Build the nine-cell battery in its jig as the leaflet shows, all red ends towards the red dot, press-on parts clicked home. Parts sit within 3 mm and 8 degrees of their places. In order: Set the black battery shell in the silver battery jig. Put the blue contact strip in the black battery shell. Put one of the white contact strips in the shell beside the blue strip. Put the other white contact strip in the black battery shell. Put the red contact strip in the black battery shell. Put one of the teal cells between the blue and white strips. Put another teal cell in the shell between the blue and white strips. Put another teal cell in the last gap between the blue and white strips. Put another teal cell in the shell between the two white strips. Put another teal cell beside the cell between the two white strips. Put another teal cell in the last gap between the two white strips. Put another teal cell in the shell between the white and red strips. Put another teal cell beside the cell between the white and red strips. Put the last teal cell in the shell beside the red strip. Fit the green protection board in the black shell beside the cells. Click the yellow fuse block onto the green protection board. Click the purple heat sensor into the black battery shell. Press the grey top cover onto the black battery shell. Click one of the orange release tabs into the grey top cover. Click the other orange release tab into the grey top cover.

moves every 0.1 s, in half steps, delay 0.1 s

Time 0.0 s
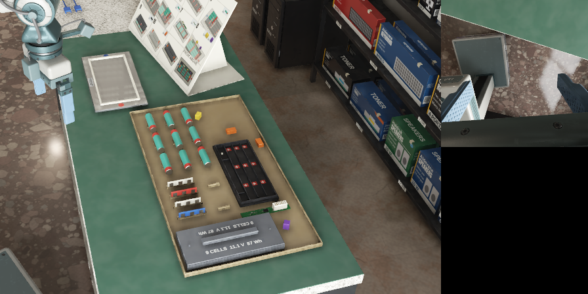C540 R420699512499600500563501422110e335620513

hold
B502500495
B508500482
B516499464
R502500500 B523499448
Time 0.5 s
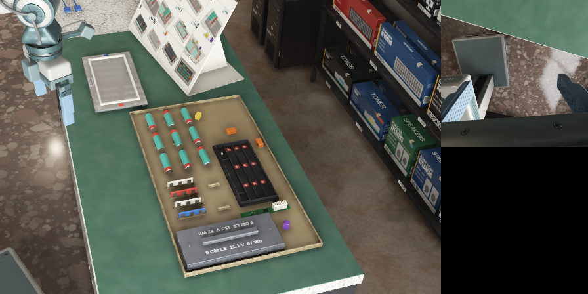C540 R421699510499600500561501421110e336620514

B528498438
R500500498 B531498432
B531498431
B529498436
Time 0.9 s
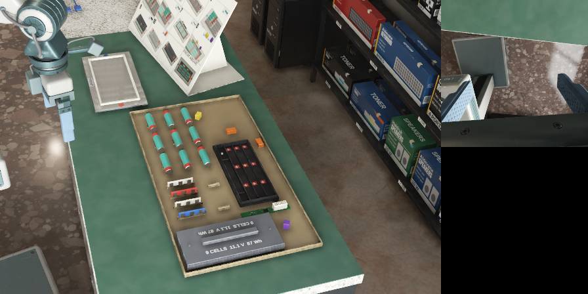C540 R426699497499600500543501410110e344620518

B525499445
B519499458
B512499475
R498500500
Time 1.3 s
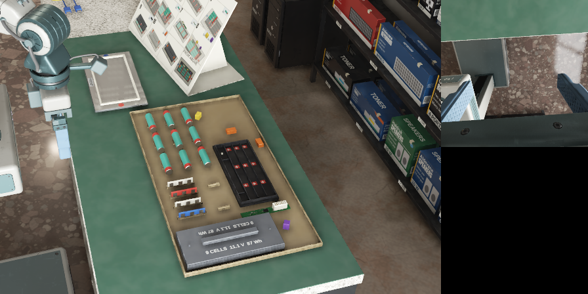C540 R428699488499600501531501405110e348620520

R500500502
hold
hold
R500500500
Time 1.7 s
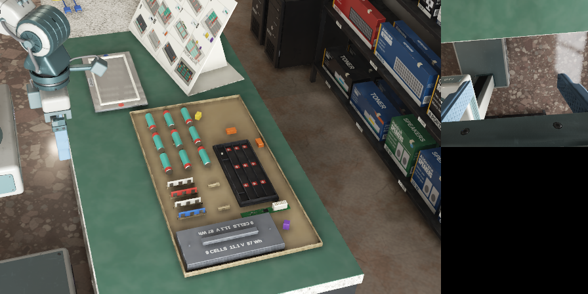C540 R428699488499600501530501405110e349620520

hold
hold
hold
R517498513500500500494 B500500500
R538494527
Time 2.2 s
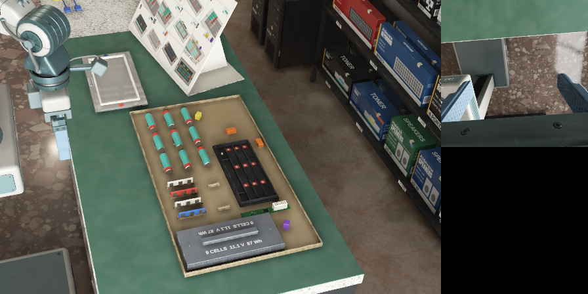C540 R428699488499600501530501405110e350620521

R564492545
R580490556
R587488563500502498500
R589488562
